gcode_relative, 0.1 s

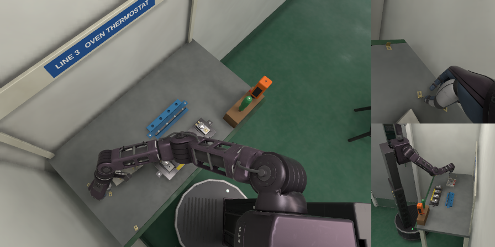R 546 -112 868, -1 0 -100, 46 89 -1, 6, tips 13 26 105, 13 53 105, 5 37 62, -8 34 55, -18 33 50. Base. Camera 299 -95 1824, -4 -32 -95, -100 -7 6

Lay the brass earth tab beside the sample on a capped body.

G91 G1 X0.0 Y0.4 Z-2.6 A0.0 B-0.1 C0.2 S6.1
